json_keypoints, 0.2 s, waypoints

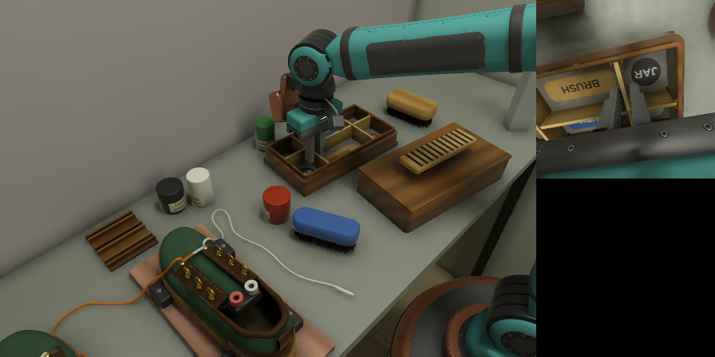R 552 101 43, -1 0 -100, 21 98 0, 14. Camera 128 693 629, 51 -54 -67, -75 -66 -4
{"arm": {"points": [552.9, 101.1, 163.3, 548.3, 84.6, 43.3, 555.6, 117.6, 43.3]}}

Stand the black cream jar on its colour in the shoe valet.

{"arm": {"points": [555.0, 104.4, 196.6, 550.9, 88.5, 76.5, 558.1, 121.5, 76.6]}}
